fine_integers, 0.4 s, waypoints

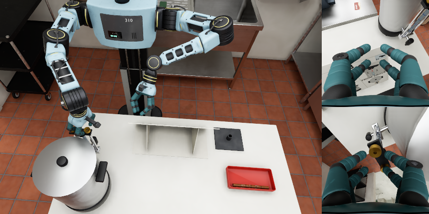R 592 -108 1213, -8 -19 -98, 91 -42 0, 33, tips 19 -24 131, 19 25 131, -19 23 131, -19 -23 131. L 491 118 1198, 66 -25 -71, -35 -94 1, 17, tips 19 17 131, 19 -17 131, -19 -17 131, -19 17 131. Base. Camera 1007 219 1984, -57 -1 -82, -5 100 3
59214,-10832,121297,25451,16178,-2624,3303,1903,-2427,13107,1857,2496,13122,-1857,2332,13117,-1857,-2316,13123,49079,11777,119790,27354,-4859,11336,1727,1853,1688,13066,1857,-1659,13072,-1857,-1735,13083,-1857,1690,13085,0,0,0

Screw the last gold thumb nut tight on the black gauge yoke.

60823,-10798,122057,13751,26086,-1443,3322,1901,-2419,13111,1857,2473,13118,-1857,2393,13130,-1857,-2492,13118,49074,11757,119783,27357,-4856,11337,1755,1853,1645,13136,1857,-1649,13079,-1857,-1745,13078,-1857,1681,13090,-7,11,2
